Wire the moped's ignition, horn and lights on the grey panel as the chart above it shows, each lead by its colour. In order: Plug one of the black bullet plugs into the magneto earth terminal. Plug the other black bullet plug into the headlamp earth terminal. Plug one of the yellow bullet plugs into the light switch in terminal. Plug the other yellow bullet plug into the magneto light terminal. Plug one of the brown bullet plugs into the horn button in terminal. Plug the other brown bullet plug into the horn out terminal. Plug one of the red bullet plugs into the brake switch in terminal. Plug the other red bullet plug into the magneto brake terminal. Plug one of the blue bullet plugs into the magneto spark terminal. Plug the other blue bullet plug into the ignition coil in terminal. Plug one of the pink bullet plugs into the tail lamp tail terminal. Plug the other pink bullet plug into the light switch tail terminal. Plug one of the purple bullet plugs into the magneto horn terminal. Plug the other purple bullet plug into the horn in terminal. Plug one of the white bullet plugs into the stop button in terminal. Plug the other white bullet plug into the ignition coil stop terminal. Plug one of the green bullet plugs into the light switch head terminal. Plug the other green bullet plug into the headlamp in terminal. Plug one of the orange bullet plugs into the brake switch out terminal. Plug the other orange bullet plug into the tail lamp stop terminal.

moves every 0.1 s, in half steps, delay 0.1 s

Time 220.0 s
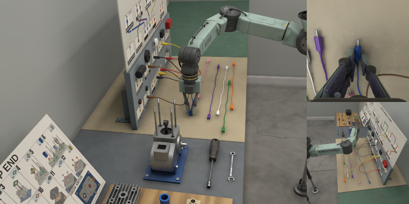C531 R523699557499600500402499520012e575629632

hold
hold
hold
R500492500
R503482499500502500500
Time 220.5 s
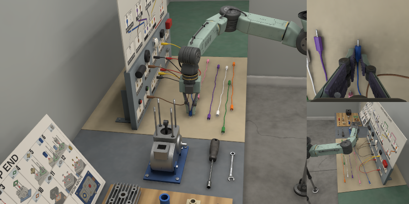C531 R523699557499600500402499520012e575629632

R509460500498506499500
R521440500497508501500e514466512
R531418501496514500500e522454519
R539408503493522501500e528450527
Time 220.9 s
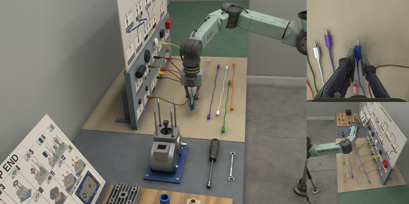C531 R527687557499600498403499526011e578623634

R542418514486538504500e539460549
R543440526483552506500e544492570
R536470538478564511500e550510583
R526500544479566513500e557510582
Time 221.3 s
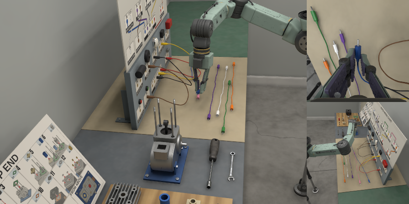C531 R535674562491599488418499557012e587619647

R520516547482568515500e562496573
R518520546484566516500e562490562
R520520547487568520500e561488554
R519520549488566521500e547512547
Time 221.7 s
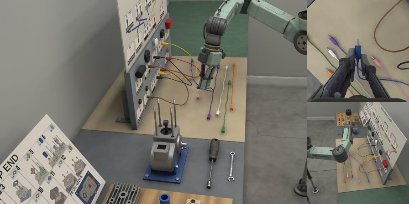C531 R539677570474595485448500585012e596618658

R516520550492568523500e535514535
R506522551494568524500e525500521
R475528553496564523500e506492501
R439532553498554520500e487500491
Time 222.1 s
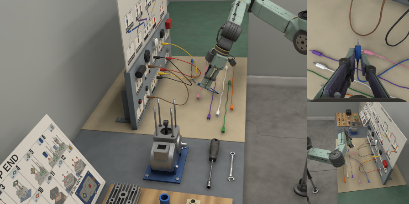C531 R541682581454589497492500600012e605619665

R411532545499538513500e471512482
R401528534501522507500e466520479
R403522526502512505500e466524479
R405522523503508504500e466524479
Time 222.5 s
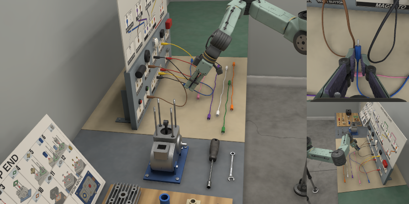C531 R523688589447585509517500599012e600621663

R416520520501506503500e469522481
R421518518501506503500e470522479
R430516516500506504500e476520482
R439514515501506503500e479518484
